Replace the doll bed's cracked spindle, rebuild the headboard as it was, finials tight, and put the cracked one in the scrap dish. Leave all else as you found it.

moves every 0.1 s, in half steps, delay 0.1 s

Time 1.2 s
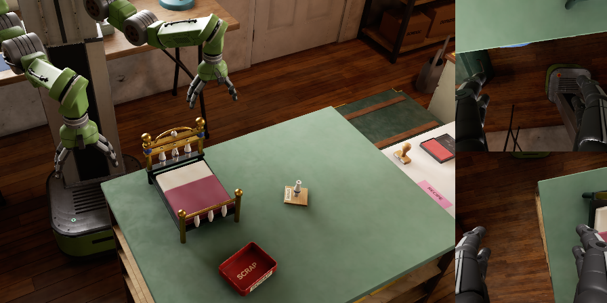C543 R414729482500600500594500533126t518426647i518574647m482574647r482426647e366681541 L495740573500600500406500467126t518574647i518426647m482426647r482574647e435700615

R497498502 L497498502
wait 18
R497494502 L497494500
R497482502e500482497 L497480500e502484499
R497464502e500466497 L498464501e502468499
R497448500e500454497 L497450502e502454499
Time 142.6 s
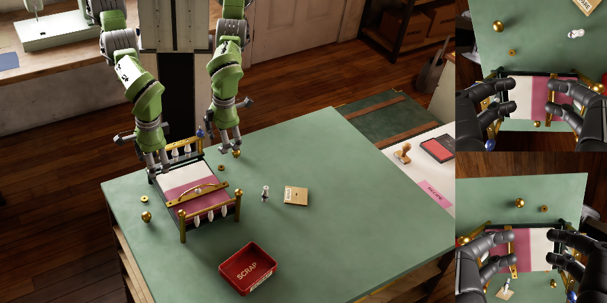C543 R459732482500600501454499589041t518472631i518528630m482528630r482472630e431681553 L506732507500600501547501412039t518528631i518472630m482472630r482528631e510686582

R523578455 L525576456
R513584475 L513584475
R505576494 L506576492
R500556500 L500556500
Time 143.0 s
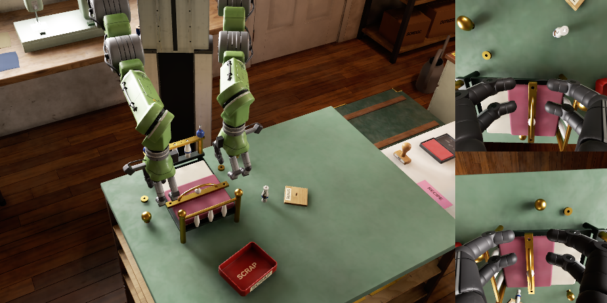C543 R464748471500600501454499589041t518472631i518528630m482528630r482472630e436680542 L512749496500600501547501412039t518528631i518472630m482472630r482528631e511692573

R499532504 L498530503
R498510503
L498500503
hold
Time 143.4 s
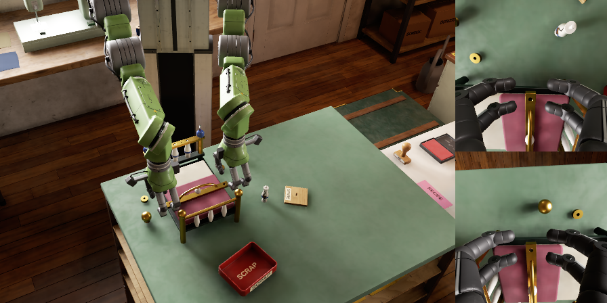C543 R464754471500600500454500589041t518472631i518528630m482528630r482472630e435681542 L512754496500600500547500412039t518528631i518472630m482472630r482528631e511694573

hold
hold
L499498502
R498500503
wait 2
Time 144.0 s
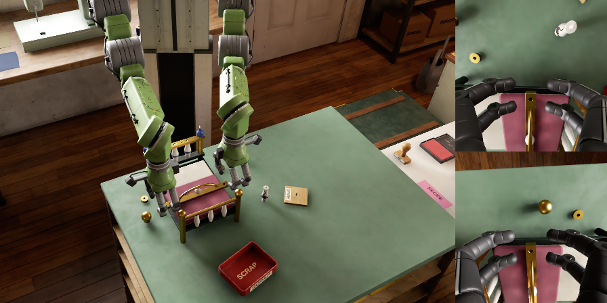C543 R464754471500600500454500589041t518472631i518528630m482528630r482472630e435682543 L512754496500600500547500412039t518528631i518472630m482472630r482528631e511694574

R499498502
hold
R499506502t500507499i500495500m500495500r500505500 L499508502t500492500i500505500m500505500r500494500
R499522502500498500500t500512499i500489500m500489500r500511500 L499522502t500487500i500511500m500511500r500489500
R500530500t500512499i500488500m500488500r500512500 L498530503500498500500t500488500i500512500m500512500r500488500
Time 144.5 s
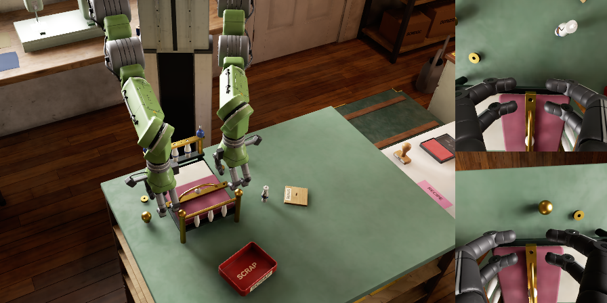C543 R464755471500600500454500589034t518475631i518525630m482526630r482474630e435681542 L512755496500600500547500412033t518523631i518475631m482475630r482525631e511694573

R500526500t500508500i500488500m500488500r500512500 L499528502t500493500i500512500m500512500r500489500
R499516502t500505500i500495500m500495500r500505500 L499518502t500495500i500505500m500505500r500495500
Rt500504500i500496500r500505500 Lt501500500
Rt500494499i500499498m500497498r500503498 Lt500506499i500502499m500503498r500496498
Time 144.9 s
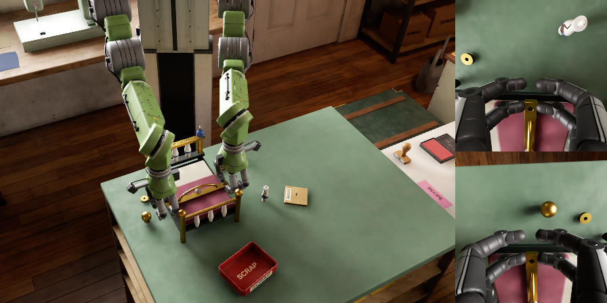C543 R464760470500600500453500588012t518486630i518514630m482516631r482485631e436681541 L512760496500600500548500412010t518513631i518486631m482485631r482515631e511695573

Rt500495499i500496497m500494497r500506497 Lt500505498i500505497m500506497r500493496
Rt500497498i500494496m500492495r500508495 Lt500501498i500507496m500508496r500491495
Ri500495498m500492496 L499500502t500498498i500505497m500508496
Rr500507496
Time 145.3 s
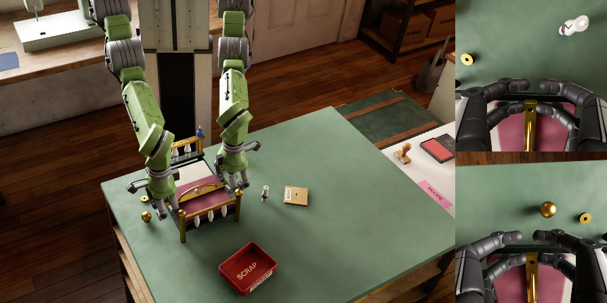C543 R464761470500600500453500588010t518483628i518508627m482515630r482486630e436681541 L512761496500600500548500412008t519516629i518492627m482485630r482514630e511696573

Ri500499500
hold
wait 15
R499478502 L499478502
R499454502 L498456503
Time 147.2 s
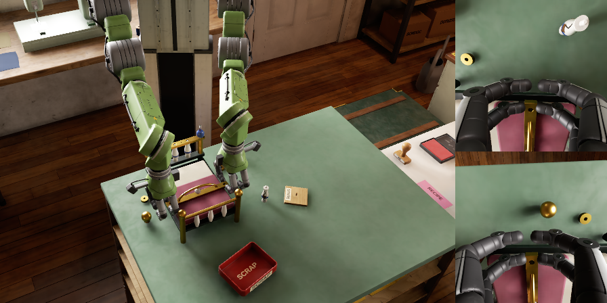C543 R464760470500600500453500588008t518483628i518507627m482515630r482486630e436681541 L512760496500600500548500412007t518516628i518493627m482485630r482514630e511696573

R499428502 L499428502
R497412508 L499412504
R495402511 L496404509
R490406520 L490406520
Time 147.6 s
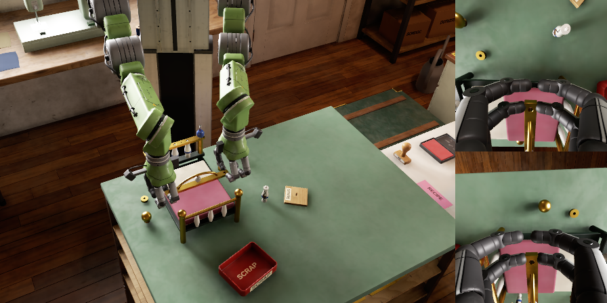C543 R464743471500600499453501588009t518483628i518507627m482515630r482486630e435680544 L512743497500600500548500412007t518516628i518493627m482485630r482514630e511690574

R479422539 L479422539500502500500
R468442561 L469442556
R457468580 L459468577
R451486591 L452484589e492506569
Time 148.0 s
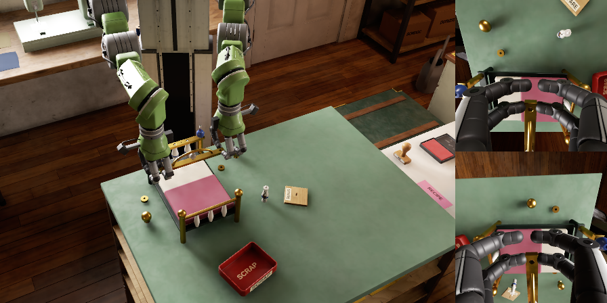C543 R459731481501600499453501588009t518483628i518507627m482515630r482486630e430682553 L506731506500600499547499412007t518516628i518493627m482485630r482514630e510686583

R450498595 L449496594
R452500593 L450498592
R456502584504502501500 L456500584
R461502573 L461502571
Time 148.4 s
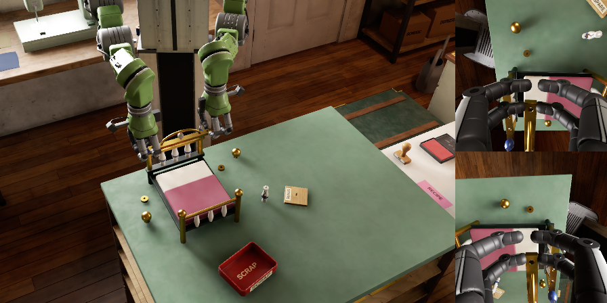C543 R449730500501600499453501588009t518483628i518507627m482515630r482486630e423687570 L497731525501600499547499412007t518516628i518493627m482485630r482514630e510688599

R472506552 L473508550
R484512533502500501500 L484510533
R493510517 L491508516
hold
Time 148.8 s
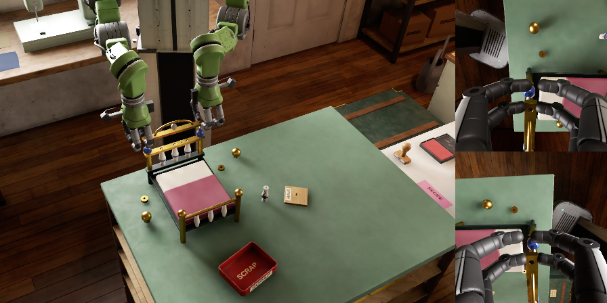C543 R445732507500600500454501589009t518483628i518507627m482515630r482486630e420689578 L493732532500600499547499412007t518516628i518493627m482485630r482514630e511688605

hold
hold
hold
hold
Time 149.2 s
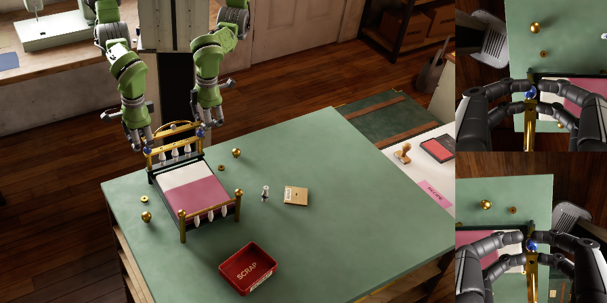C543 R445732507500600500454500589009t518483628i518507627m482515630r482486630e420689578 L493732532500600500547500412007t518516628i518493627m482485630r482514630e511688605

hold
R499498502
hold
hold
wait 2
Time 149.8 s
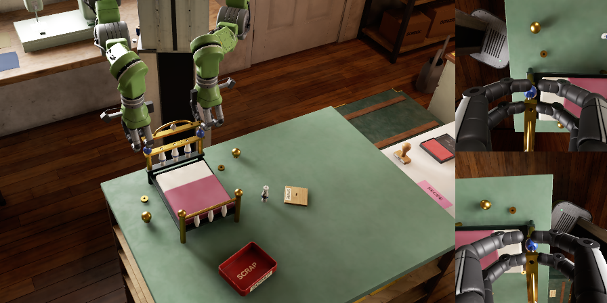C543 R445732507500600500454500589009t518483628i518507627m482515630r482486630e420689578 L493732532500600500547500412007t518516628i518493627m482485630r482514630e511688605

R500498503
L500498503
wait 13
R500500503 L500502503
R502504504 L499504504
R500506503 L500506503
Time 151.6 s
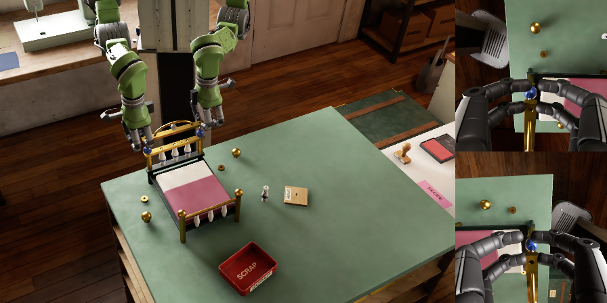C543 R445733507500600500454500589009t518483628i518507627m482515630r482486630e420690578 L493733532500600500547500412007t518516628i518493627m482485630r482514630e511688605

R500506503 L499506502
R500506503 L499506502
R500508503 L500506503
L499504502
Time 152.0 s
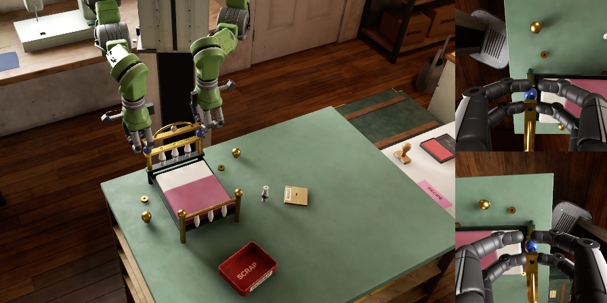C543 R445735507500600500454500589009t518483628i518507627m482515630r482486630e420690578 L493735532500600500547500412007t518516628i518493627m482485630r482514630e511689606

hold
hold
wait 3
R500508503 L500508503
R500518503 L500518503
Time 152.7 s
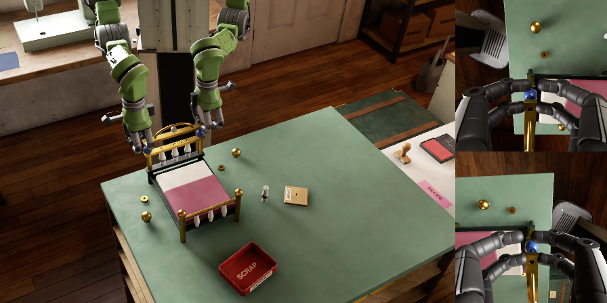C543 R445735507500600500454500589009t518483628i518507627m482515630r482486630e420691578 L493735532500600500547500412007t518516628i518493627m482485630r482514630e511689606

R500522503 L499522502
R499518502 L499516502
L499510502
R502502501
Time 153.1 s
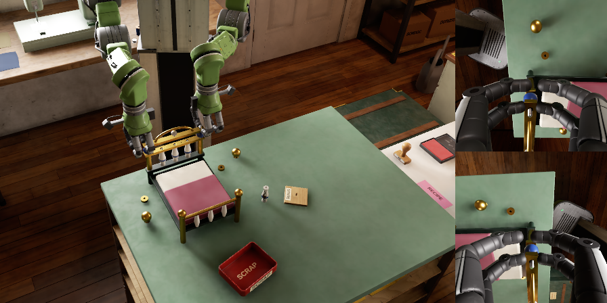C543 R445739507500600500454500589009t518483628i518507627m482515630r482486630e420693578 L493739532500600500547500412007t518516628i518493627m482485630r482514630e511691606

L500500503
hold
hold
hold
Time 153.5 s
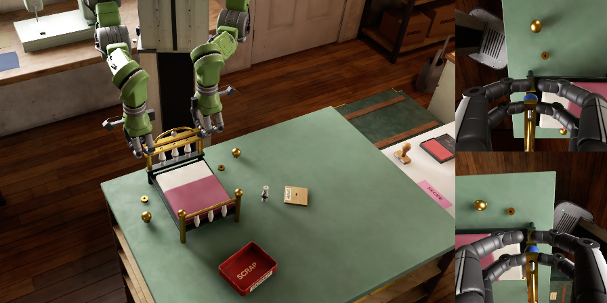C543 R445739507500600500454500589009t518483628i518507627m482515630r482486630e420693578 L493739532500600500547500412007t518516628i518493627m482485630r482514630e511691606

hold
Rr500507497
hold
Rt500499501i500502501m500495498r500505498 Lt500502501i500498501m500506497r500494497
Rt500493502i500511503m500503500r500496500 L499500502501502498500t500508503i500489503m500497500r500503500
Rt500488504i500520504m500513501r500486501 Lt500513503i500479504m500487501r500513501
Rt500487502i500521503m500516501r500484501 L499500502500500500500t500514503i500479503m500484501r500516501
R499498502r500487500 Lm500487500r500514500
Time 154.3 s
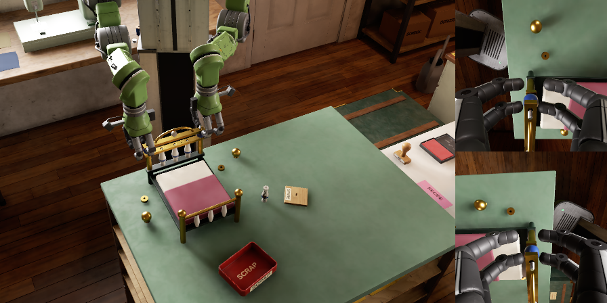C543 R445739507500600500454500589036t518472631i518524631m482525631r482475631e420693578 L493740532500600500546500411036t518528631i518476631m482475631r482524631e511691606

Rr500493500 Lt500504501i500493500m500493500
R497490498 L506496502r500503500
R497476488r500499500 L517490500t500500499
R496472465 L536490494t500499498
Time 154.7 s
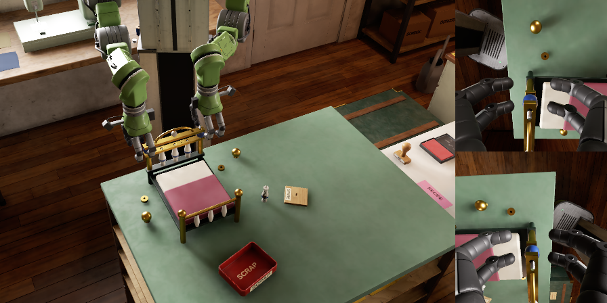C543 R445737506500600500454500589047t518468631i518531631m482531631r482468631e420692577 L494739532500600500546500411047t518532632i518469631m482469631r482532631e511691606

R493484438 L559496491
R491508424 L567512490
R492534430 L559532491
R495562452 L539558494
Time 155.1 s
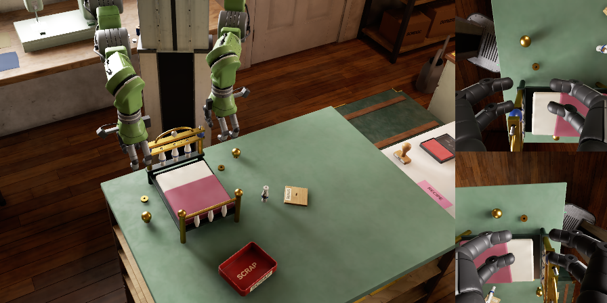C543 R444738492500600501454499589047t518468631i518531631m482532631r482468631e422689565 L506741530500600500546500411046t518531630i518469631m482468631r482532631e511692606

R498588479 L518582499
R497606498 L505596504
R498610506 L499600504
R499598504 L499588504
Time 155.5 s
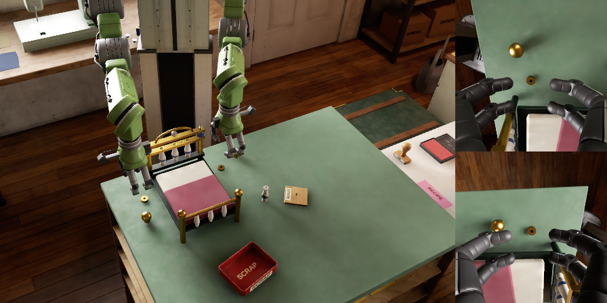C543 R443755489500600501454499589047t518468631i518531631m482532631r482468631e422693563 L509757529500600501546501411046t518531630i518469631m482468631r482532631e511697606

R500580503 L499568502
R499552502 L500544500
hold
R499504504 L499504502
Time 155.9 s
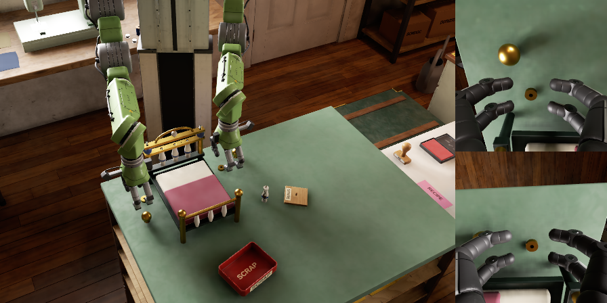C543 R443770489500600501454499589047t518468631i518531631m482532631r482468631e423697563 L509770529500600500546500411046t518531630i518469631m482468631r482532631e511701606

hold
hold
hold
R500516500t500502500i500497500m500497500r500503500 L499516502t500499500i500503500m500503500r500498500
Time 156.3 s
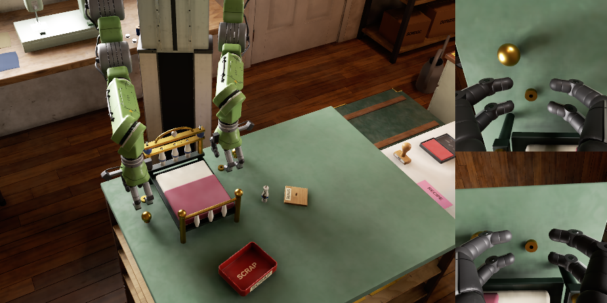C543 R443770490500600500454500589047t518468631i518531631m482532631r482468631e422698563 L509770530500600500546500411046t518531630i518469631m482468631r482532631e511702606

R500534500t500508500i500491500m500491500r500508500 L500532500t500493500i500508500m500509500r500492500
R500536503t500511500i500488500m500488500r500512500 L500534503t500488500i500512500m500512500r500488500
R500524503t500511500i500488500m500488500r500512500 L499524502t500488500i500512500m500512500r500488500
R500512503t500509500i500488500m500488500r500512500 L499512502t500491500i500512500m500512500r500488500
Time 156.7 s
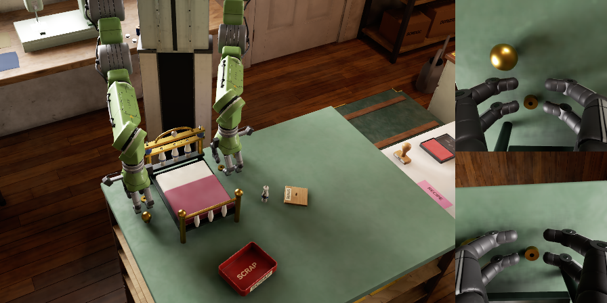C543 R443776490500600500454500589026t518479631i518520631m482521631r482479631e423698562 L509776529500600500546500411025t518520630i518479631m482479631r482521631e511703606

Rt500507500i500494500m500495500r500505500 Lt500495500i500505500m500505500r500495500
Rt500506500i500495500m500498500 L500498503t500495500i500505500m500505500r500494500
Rt500494499i500498498m500497498r500503498 Lt500506500i500502499m500503498r500497498
Rt500495498i500496497m500493497r500506497 Lt500505498i500504497m500506496r500494496
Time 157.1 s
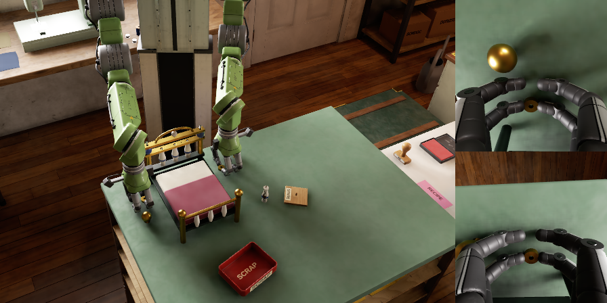C543 R443777490500600500454500589013t518484631i518513631m482517631r482483631e423698562 L509777529500600500546500411013t518516631i518486631m482484632r482517632e511703606

Rt500498497i500494496m500491495r500509495 Lt500502498i500506496m500509495r500491495
Ri500494497m500491495r500509496 Lt500498498i500506497r500491495
Ri500496498r500509496
hold
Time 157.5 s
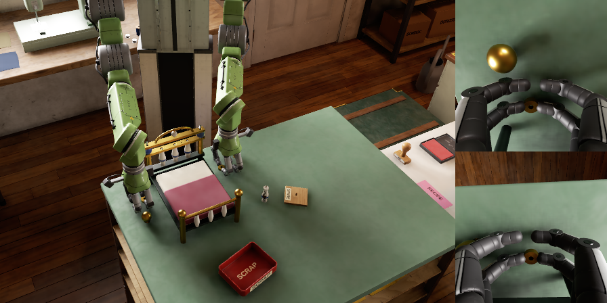C543 R444777489500600500454500589009t518482628i518507627m482515630r482484630e423698562 L509777529500600500546500411009t518518628i518492627m482484630r482516630e511703606

hold
hold
hold
hold
Li500499500
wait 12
R499476502 L499476502
R499448502 L499450502
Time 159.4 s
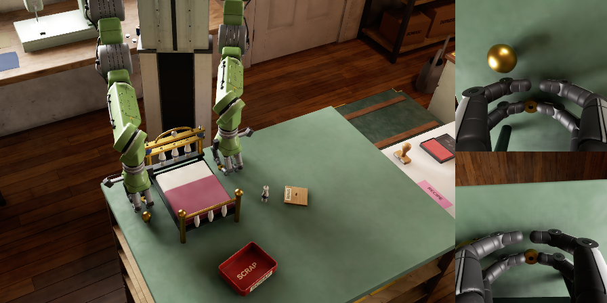C543 R443776490500600500454500589008t518483628i518506626m482515630r482484630e423698563 L509776530500600500546500411009t518517628i518492627m482484630r482516630e511703606

R499418502 L499420502
R498402503 L499402502
R499388502 L499390502
R500386503 L499386502
